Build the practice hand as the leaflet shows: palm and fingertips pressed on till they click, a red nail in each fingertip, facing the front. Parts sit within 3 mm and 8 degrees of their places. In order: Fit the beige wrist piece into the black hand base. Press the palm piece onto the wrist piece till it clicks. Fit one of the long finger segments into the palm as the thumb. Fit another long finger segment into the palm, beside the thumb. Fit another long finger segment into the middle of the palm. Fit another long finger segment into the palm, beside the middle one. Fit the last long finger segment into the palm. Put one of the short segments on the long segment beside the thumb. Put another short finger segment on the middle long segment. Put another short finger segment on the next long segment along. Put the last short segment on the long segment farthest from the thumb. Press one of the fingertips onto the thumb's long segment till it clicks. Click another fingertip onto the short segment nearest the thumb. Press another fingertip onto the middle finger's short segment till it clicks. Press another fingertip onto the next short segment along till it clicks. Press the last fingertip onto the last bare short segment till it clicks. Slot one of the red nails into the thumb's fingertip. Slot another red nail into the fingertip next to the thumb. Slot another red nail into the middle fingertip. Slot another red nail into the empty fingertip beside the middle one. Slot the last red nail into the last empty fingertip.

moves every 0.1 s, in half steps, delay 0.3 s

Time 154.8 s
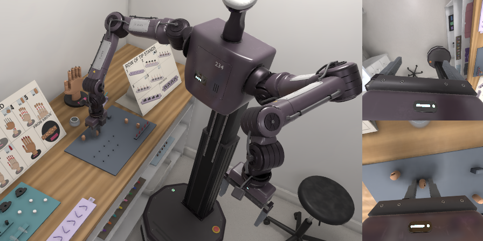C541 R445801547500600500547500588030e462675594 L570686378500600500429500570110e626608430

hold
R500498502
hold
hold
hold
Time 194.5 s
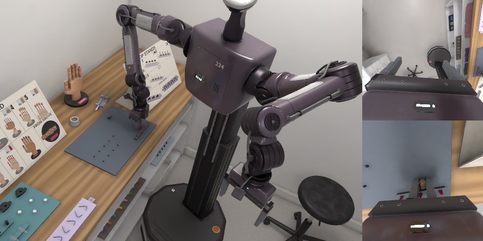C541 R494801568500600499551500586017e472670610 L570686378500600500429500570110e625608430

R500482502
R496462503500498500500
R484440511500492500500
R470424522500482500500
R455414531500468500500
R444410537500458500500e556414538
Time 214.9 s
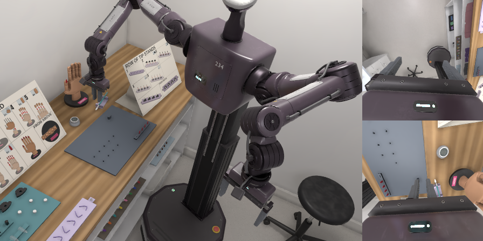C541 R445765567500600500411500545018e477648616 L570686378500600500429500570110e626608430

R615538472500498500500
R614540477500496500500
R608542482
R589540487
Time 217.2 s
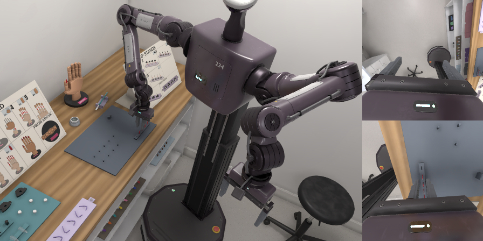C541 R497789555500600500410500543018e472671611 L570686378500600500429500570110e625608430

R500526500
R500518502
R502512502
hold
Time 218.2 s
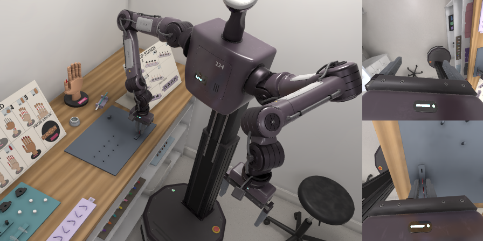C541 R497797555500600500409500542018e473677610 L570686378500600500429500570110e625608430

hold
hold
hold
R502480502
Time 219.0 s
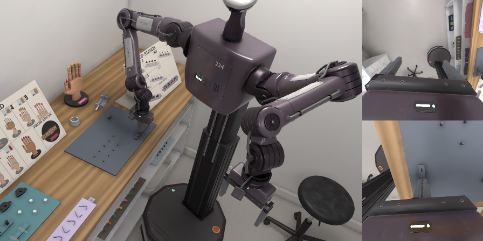C541 R497794555500600500409500542001e473676610 L570686378500600500429500570110e625608430

R430408538500502498500
R415420546e541390521
R406430552e546410518
R400438553500502500500
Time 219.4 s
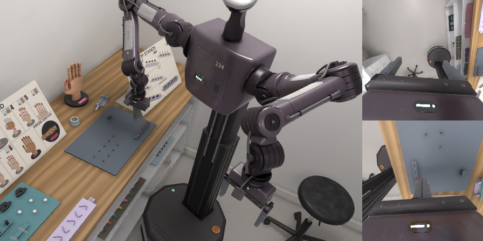C541 R488774559500600500409500542001e474657614 L570686378500600500429500570110e625608430

R399444556
R397448556
R394450554500502500500
R394452554
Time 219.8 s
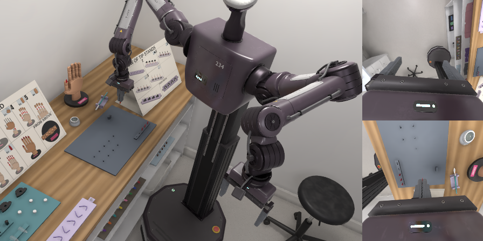C541 R467759570500600500410500543001e483635618 L570686378500600500429500570110e625608430

R395452556
R397452556
R396454554500502502500e478520494
R397458556
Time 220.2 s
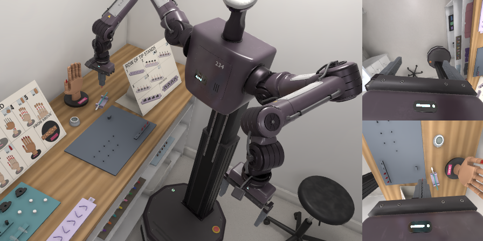C541 R446750581500600499410501544001e487629618 L570686378500600500429500570110e625608430

R398462554
R411470547
R430482538502502500500
R452498527
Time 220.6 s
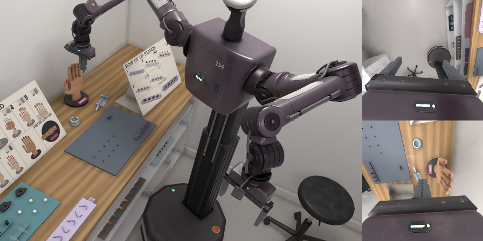C541 R419738595500600499411500545001e483632616 L570686378500600500429500570110e626608430

R473510517
R492512510
R503510504
R504506501
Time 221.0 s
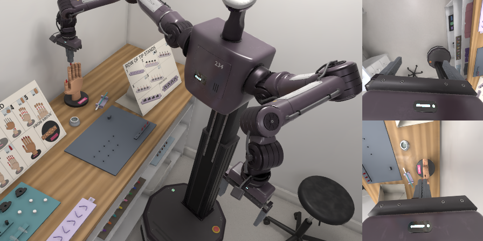C541 R404736602501600499411501546001e475640611 L570686378500600500429500570110e626608430

hold
hold
hold
hold
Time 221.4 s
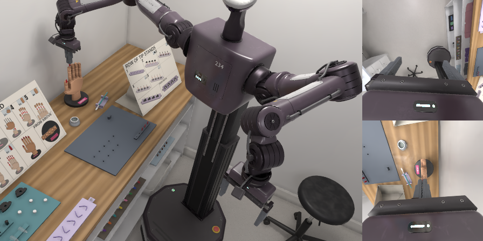C541 R403739603500600500411500546001e473643611 L570685379500600500429500570110e626608430

R506496499
R510496498
hold
R506496499
hold
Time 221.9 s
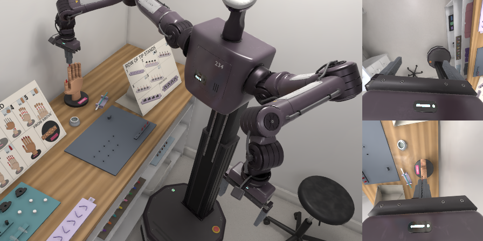C541 R403739603500600500411500546001e473643611 L570686378500600500429500570110e626608430

hold
R506504501
R506508501
R504510501
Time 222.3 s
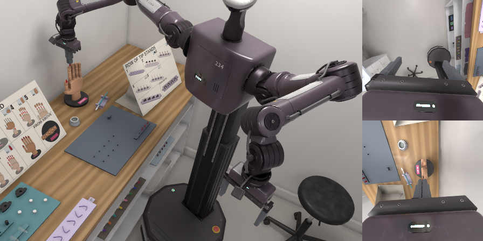C541 R404738602500600500411500546001e473643611 L570686378500600500429500570110e626608430

R502510502500500502500
R502506502
R502504502
R503504504
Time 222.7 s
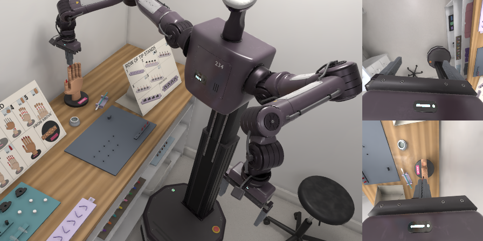C541 R404741603501600500411501546001e473644611 L570686378500600500429500570110e626608430

R504506501
R504506499
R506506499
R506504501
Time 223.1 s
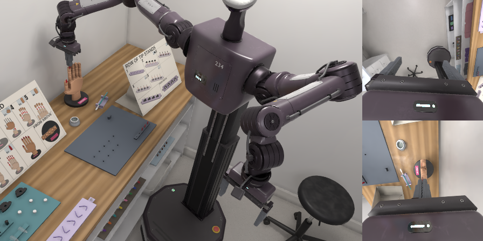C541 R403742603500600500411500546001e473645611 L570686378500600500429500570110e626608430

R506502501
R506500499
hold
hold
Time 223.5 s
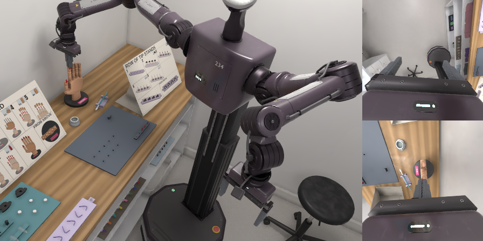C541 R403744603500600500411500546001e472646611 L570686378500600500429500570110e626608430

R506498501498500500517
hold
hold
hold
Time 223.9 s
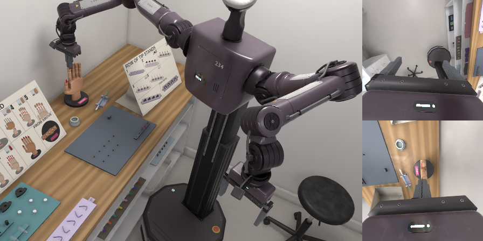C541 R403744603500600500411500546001e472646611 L570686379500600500429500570110e626608430

hold
hold
hold
hold
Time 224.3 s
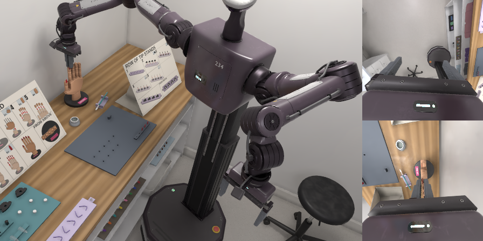C541 R403744603500600499411500546014e473646611 L570686378500600500429500570110e626608430

R504480499
R507464497
R526464489
R550476483
R576498471500498500500
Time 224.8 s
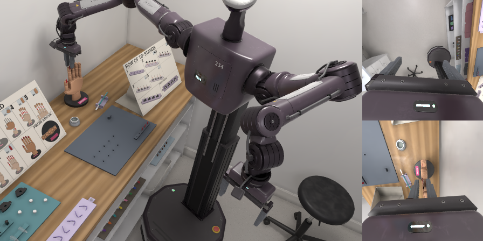C541 R403744603500600499411500546018e473645611 L570686378500600500429500570110e626608430

R597520461
R608536457
R612544455
R611550453500498500500
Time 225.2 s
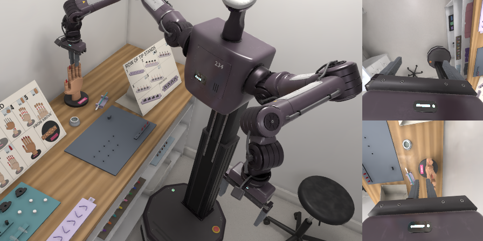C541 R410738600499600500411500546018e479635614 L570686378500600500429500570110e626608430

R609552453
R610552455e503510506
R610552455
R608552455498498500500
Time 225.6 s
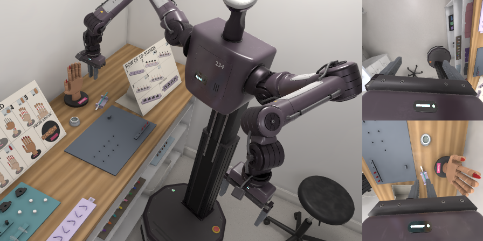C541 R437749588499600500410500545018e486630617 L570686378500600500429500570110e625608430

R608554457
R608556455500498498500
R608556455
R604558456500498500500
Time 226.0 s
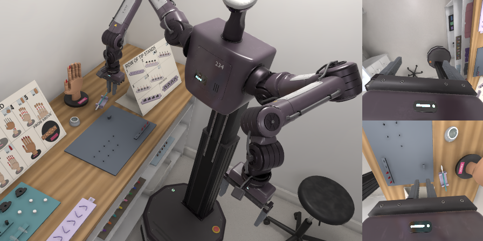C541 R458759579499600500410500544018e486632618 L570686378500600500429500570110e625608430

R598558459
R583554466
R565548476
R544540486
